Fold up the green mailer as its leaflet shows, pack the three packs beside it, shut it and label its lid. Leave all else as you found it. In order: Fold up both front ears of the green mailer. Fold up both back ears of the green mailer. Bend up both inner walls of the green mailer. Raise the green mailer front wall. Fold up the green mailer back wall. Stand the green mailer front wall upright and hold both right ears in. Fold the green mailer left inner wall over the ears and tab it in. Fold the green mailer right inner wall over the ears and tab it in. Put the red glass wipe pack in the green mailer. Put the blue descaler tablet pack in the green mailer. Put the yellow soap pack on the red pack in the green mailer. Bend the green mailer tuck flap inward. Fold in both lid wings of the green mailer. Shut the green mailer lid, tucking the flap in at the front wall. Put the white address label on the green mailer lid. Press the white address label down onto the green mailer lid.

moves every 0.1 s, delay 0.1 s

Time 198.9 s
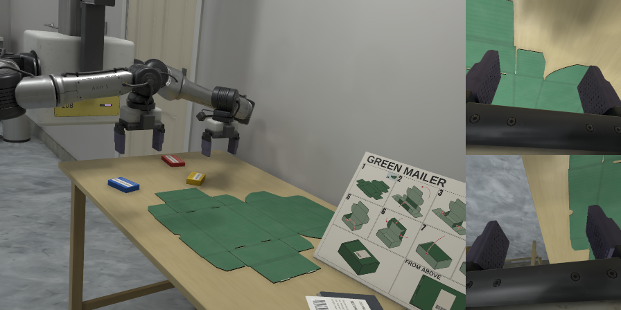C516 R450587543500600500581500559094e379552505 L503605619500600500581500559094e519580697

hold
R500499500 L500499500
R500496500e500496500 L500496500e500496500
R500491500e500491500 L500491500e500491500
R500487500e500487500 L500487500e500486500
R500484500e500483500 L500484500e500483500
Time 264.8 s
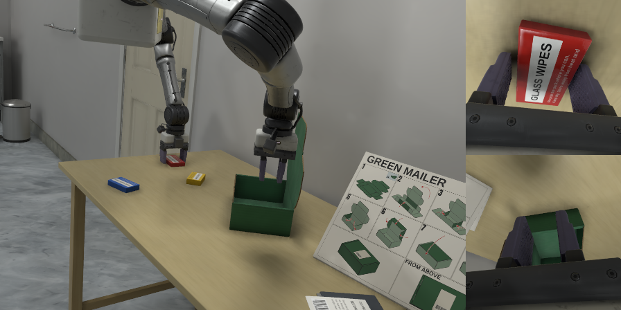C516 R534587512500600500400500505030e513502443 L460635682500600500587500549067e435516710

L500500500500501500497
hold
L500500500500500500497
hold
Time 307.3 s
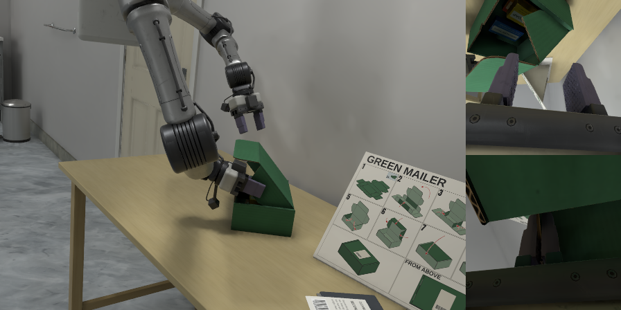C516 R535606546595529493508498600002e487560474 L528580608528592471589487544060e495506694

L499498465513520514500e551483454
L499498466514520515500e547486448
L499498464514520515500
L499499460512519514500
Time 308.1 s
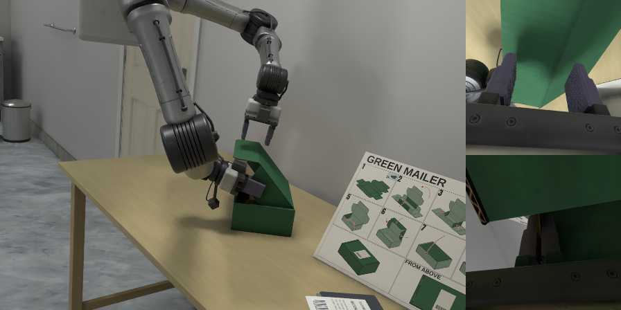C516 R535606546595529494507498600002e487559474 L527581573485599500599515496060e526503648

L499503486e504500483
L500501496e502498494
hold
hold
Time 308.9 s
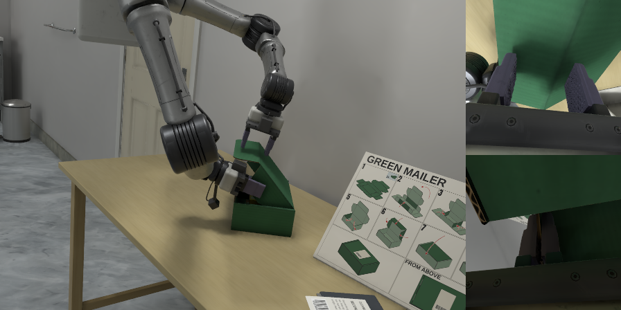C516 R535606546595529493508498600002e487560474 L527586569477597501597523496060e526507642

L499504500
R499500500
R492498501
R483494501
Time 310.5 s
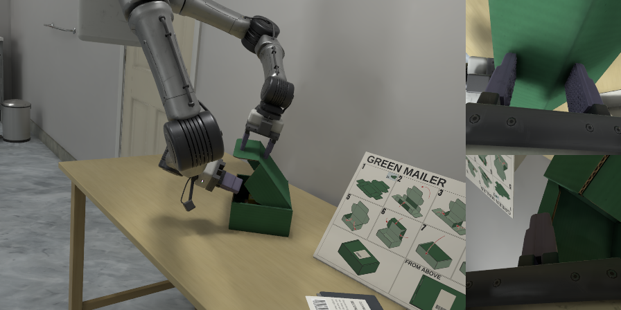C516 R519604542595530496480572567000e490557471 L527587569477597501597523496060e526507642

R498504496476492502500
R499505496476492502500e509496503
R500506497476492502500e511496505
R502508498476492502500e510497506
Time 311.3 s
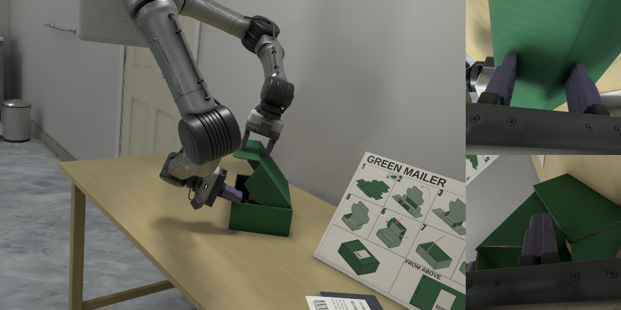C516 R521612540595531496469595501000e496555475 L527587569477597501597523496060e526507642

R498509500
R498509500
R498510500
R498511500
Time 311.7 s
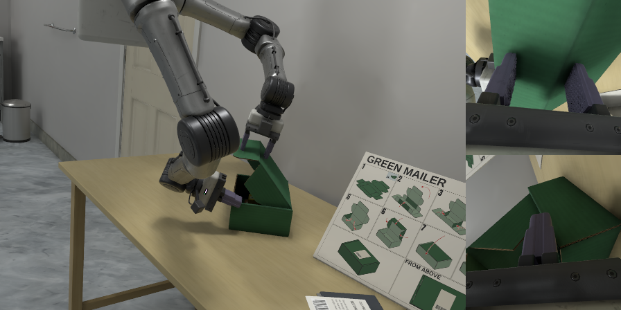C516 R520614540596529497471596502000e495556476 L527587569477597501597523496060e526507642

R498511500
hold
hold
hold
L498501502499502497500
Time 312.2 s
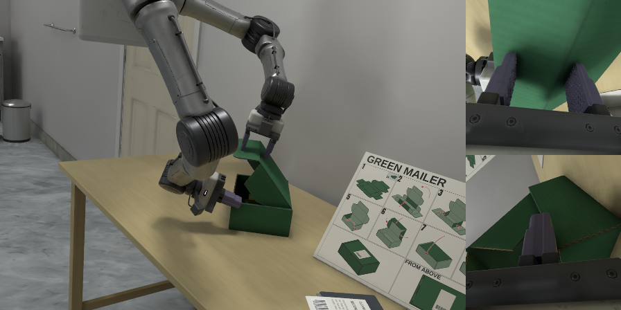C516 R520614540596528497472596503000e495556476 L527587569477597501597523496060e526507642

L497502503499503493500
L497505503500502489500
L497507503499500486500
L497508502499500485500
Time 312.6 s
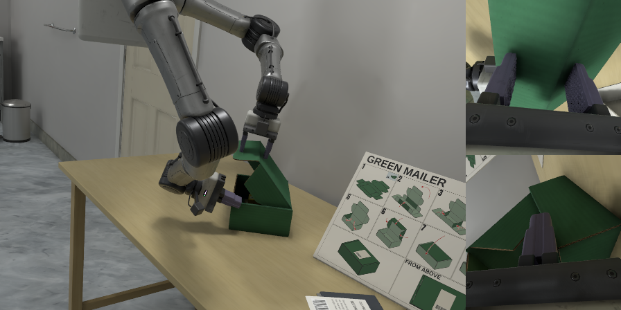C516 R520614540596528497472596504000e495556476 L527588569490600501599510493060e526507643

L498509502499500485500
L499511501499500485500
L500512501499500485500
L502512501499500487500
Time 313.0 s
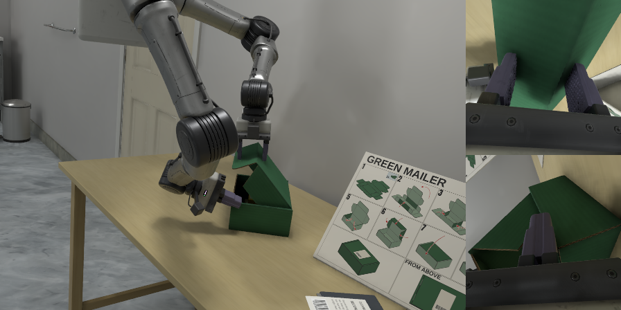C516 R520614540596528497472596503000e495556476 L526592569513599499599487493060e525509642

L504513500499500489500
L506514500e498508496
L507514500e499505496
L509513500500500502500e500503496
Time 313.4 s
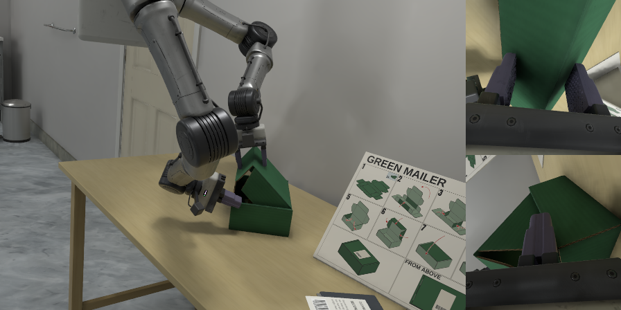C516 R520614540596528497472596503000e495556476 L529598569525597498597475494060e524513641

L508513501501500504500
L506513501501500501500
L502514501500500496500
L498514502499500491500
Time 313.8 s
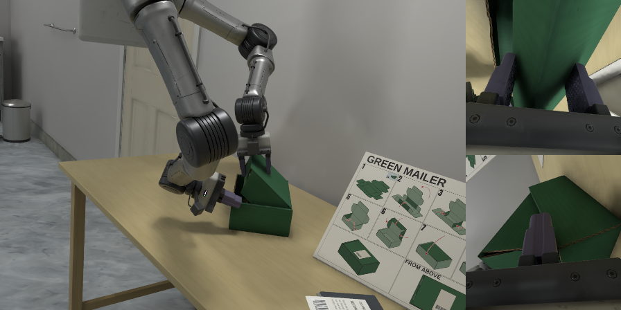C516 R520614540596528497472596503000e495556476 L531603569523597498597477493061e524515639

L495513502499500488500
L493512502499499486500
L492511502499499487529
L491506502500500496500
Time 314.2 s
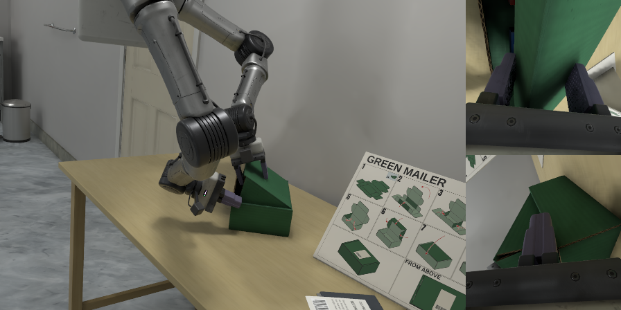C516 R520614540596528497472596504000e495556476 L529608569541591497591458494061e521523639

R497509499 L490502502500500507500
R492500496 L490502502501500513500
R484489491e493496484 L490504503502500515500e504492499
R478476480e481494468 L489505501501500515500
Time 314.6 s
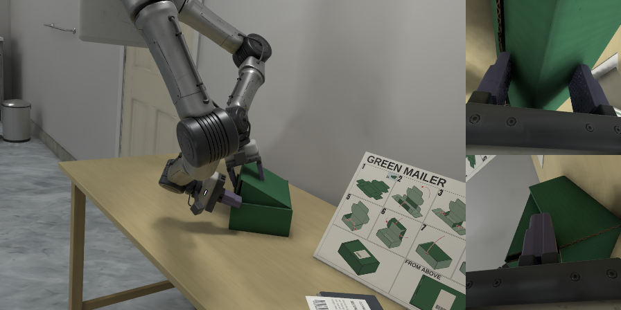C516 R519613539596529497471596502000e494556473 L526609570533594498594467493079e521521639

R480468471499499501500e477488457 L487506500501499515500
R485470463 L487507500501499511500
R489476457500499500534 L488509501501500507500
R496484453 L491512501
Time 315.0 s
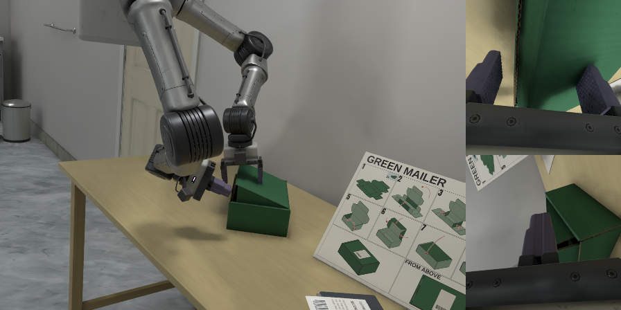C516 R511601526595531497469595501000e487548454 L521611570517599499598483494090e521521638

R503492450e494468461 L494513501500500502500
R507497449500499499500e495467465 L496513500
R509499450e492467467 L498511500
R509501450500499500500e489467470 L498509500
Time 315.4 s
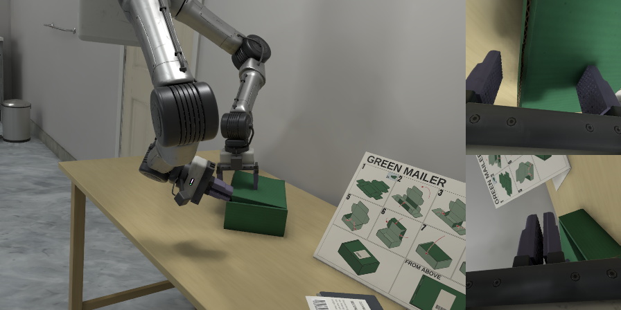C516 R513597504595531499469595501015e484534438 L519616570515599499599485493090e520524638

R509501449500499500500e489467473 L499508500
R509501449500499500500 L499507500
R509501450500499500500 L499506500
R509501450500499500500 L499505500
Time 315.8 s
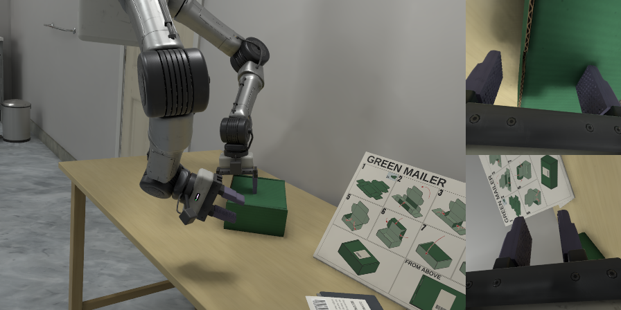C516 R518597482595531500469595500034e478520427 L519618570515599499599485494090e519525637

R509501450500499500500
R509500450e491476488
R509500450500499500500
R510500450500498500500
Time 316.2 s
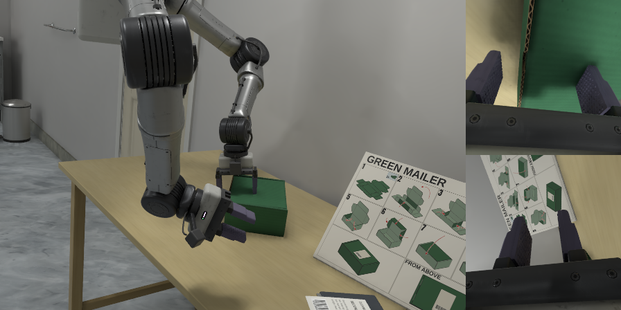C516 R522597460595530502470595500034e474510421 L519618570516599499599484494090e519525637

R509501449
R510503450499499501500
R512507453
R518518465500499500500
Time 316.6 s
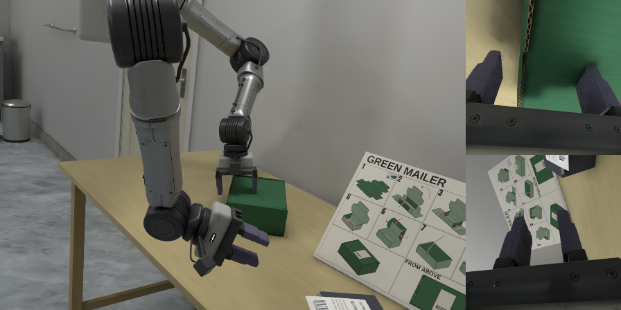C516 R528599438595531504469595499034e471505419 L519618570516599499598484494090e519525637

R522529478e520525513
R520529492
R516523498
R507513500
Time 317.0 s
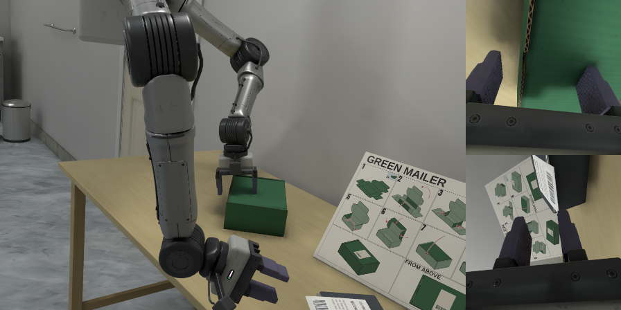C516 R536609430595531505469595499034e478516425 L519618570516599499598484494090e519526637

R502504501
hold
hold
hold
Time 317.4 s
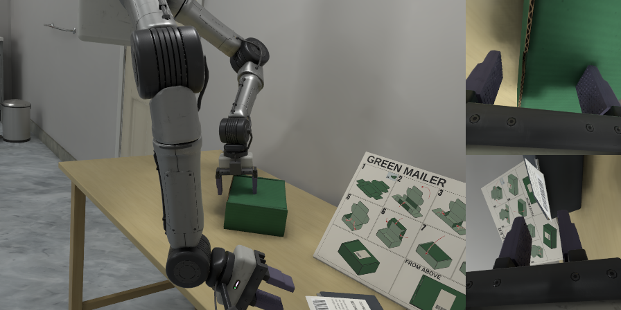C516 R538611430595531505469595499034e479517426 L519618570516599499599484494090e519526637

hold
R499500499
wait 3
R506503500 L499493500
R513505499 L499483500
R519505500500501500500 L501475501
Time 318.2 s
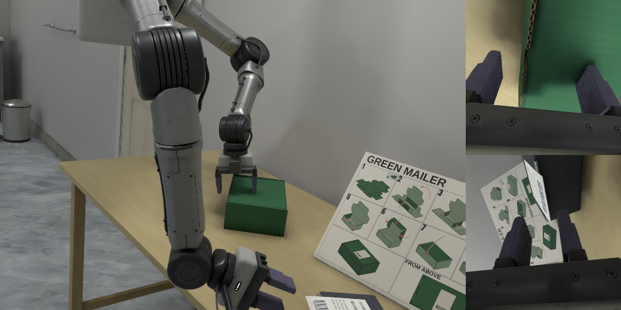C516 R540613429595531505469595498034e480518427 L519615570515599499599485493090e520524638

R521506501500501500484 L501476501
R519507500 L500485500
R517506500
R513504500
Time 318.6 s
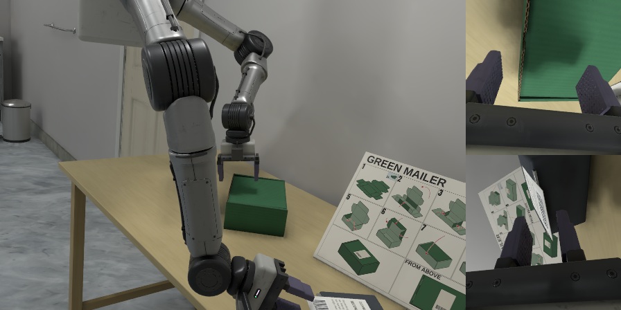C516 R549615430595531504469595499023e483522430 L519608570514599499599486493090e522520640

R510503500
hold
hold
R500500500500500500482
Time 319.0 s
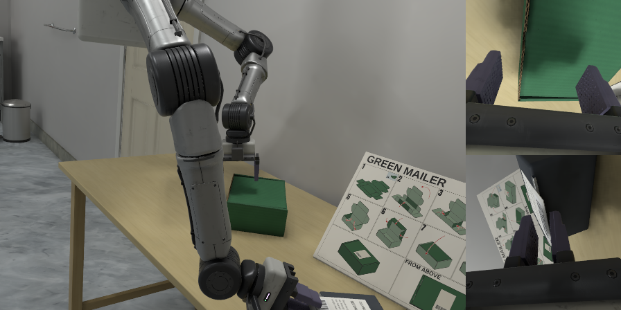C516 R551616430595531504469595499018e484523431 L519608570514599499599486493090e522520640

hold
hold
hold
hold
hold
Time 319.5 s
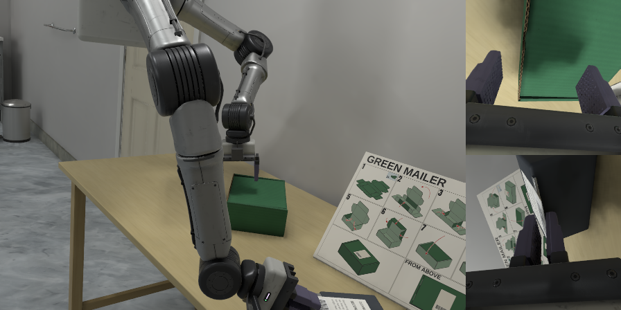C516 R551616430595531504469595499002e485523431 L519608570514599499599486493090e522520640

hold
hold
R499503500
hold
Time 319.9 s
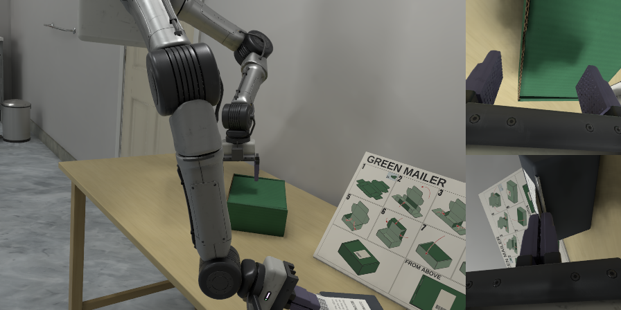C516 R551615430595530504470595499001e484523431 L519608570514599499599486493090e522520640

hold
R498498500 L506498499500500500460e503494498
R496491500 L512495499500500500460
R491484500 L518493498500501500460
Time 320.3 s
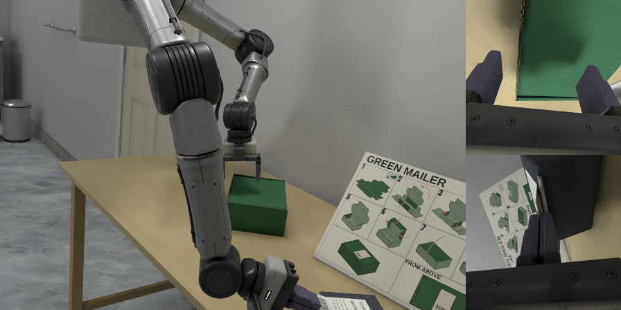C516 R552613430595530504470595499000e484521430 L522607570514599499599486493090e523518639

R485479500e491476485 L520493498
R483474501 L523492497500501499460
R482474505 L524491497500501499460
R482480520500501500500 L523491497500500499460
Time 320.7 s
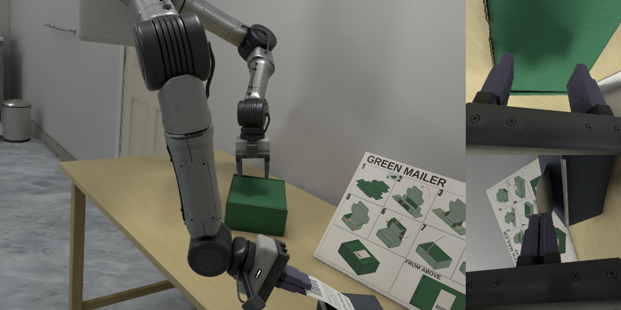C516 R544603431595531504469595499000e478510423 L532603569515599499599485492056e525514639

R487488537500501499500 L523492497500500499460
R494494548500501499500 L524492499500501499460
R497498550500501499500 L524491499500501499462e504490496
R497499550500502499500e512512509 L523491497e504490495
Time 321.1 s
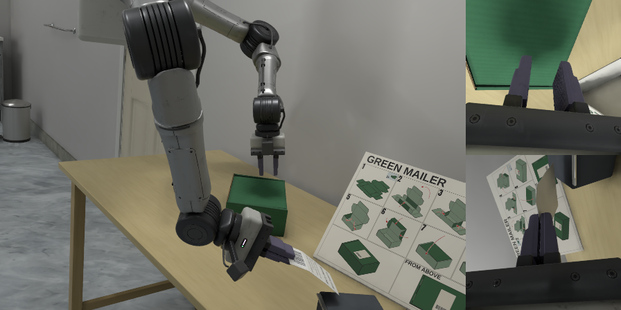C516 R539599449595530502470595499000e477510423 L542600568516599499598484491020e526510637

R497499551e514515511 L522492497e503492495
R497499552500501499500e514517512 L519494498500501499500
R497499551500501499500e514520514 L513495499
R497499551500502499500e515522517 L506497499
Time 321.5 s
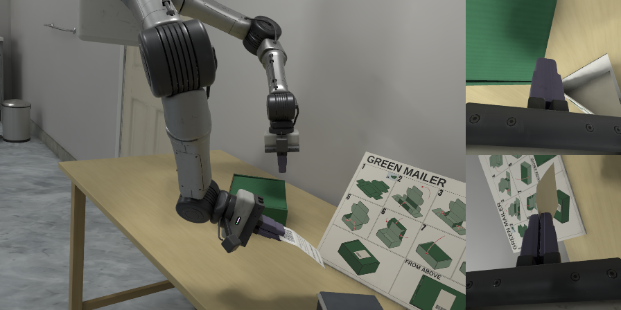C516 R538599472596529499471596500000e483517428 L550597567517599499598483490000e527507635

R497499550500502499500e515524519
R497499551501501499500e515525522 L500501500
R497499551501501499500e515526524
R497499551500501499500e515527527
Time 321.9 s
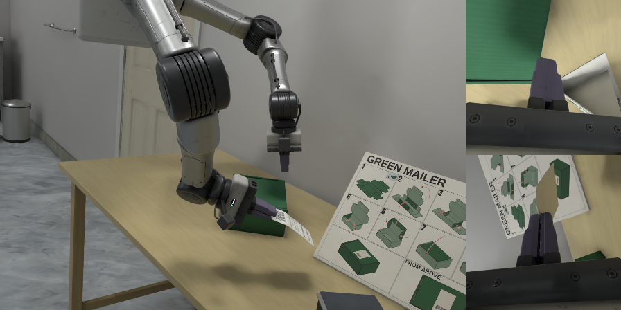C516 R536598492596528497472596501000e488525435 L551596567517599499598483490000e527507635

R497499550500502499500e515527530
R496499550500502499500e514527533
R497499551500501499500e512527536
R497499551500501499500e511526537
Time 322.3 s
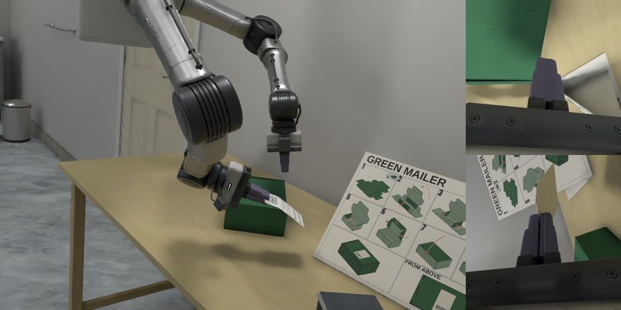C516 R534598517596526495474596502000e496540452 L551597567517599499598483490000e527507635

R497499551500502499500e510525540
R497499551500502499500e508524542
R497499551e506521543
R497499551500501499500e505520545
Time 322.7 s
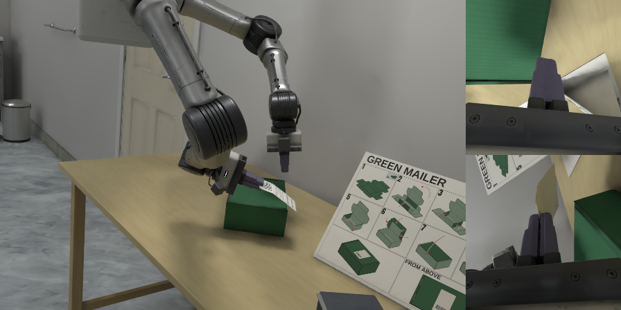C516 R532597539597525492475597502000e499550470 L551597567517599499598483490000e527507635

R496500551500501499500
R496502551500501500500e492522544
R497504549500501500500e489520542
R497504540e493513536
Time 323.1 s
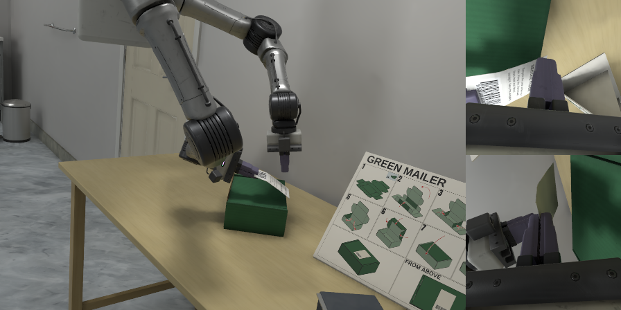C516 R530598562597524490476597502000e496560490 L551597567517599499598483490000e527507635

R498503528e497506526
R500502513
L500500499
hold
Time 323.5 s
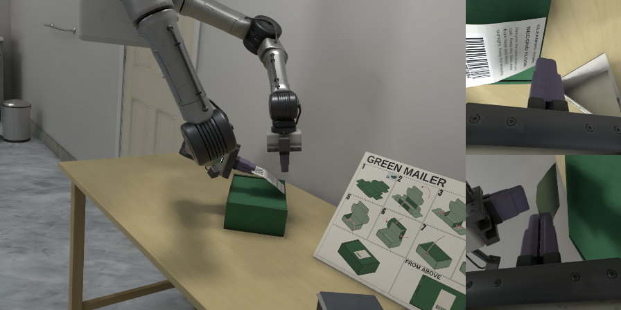C516 R529599569597524490476597502000e495561497 L551597567517599499598483490000e527507635

hold
hold
hold
R498505500
R496510501 L500501500
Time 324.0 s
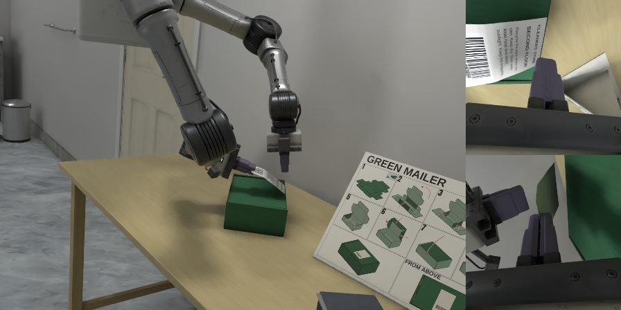C516 R529600569597524490476597502000e495561497 L551596567517599499598483490000e527507635

R494515501 L499507500
R493517501 L498514500
R492518501500499500500 L497521500
R490517501 L497525501
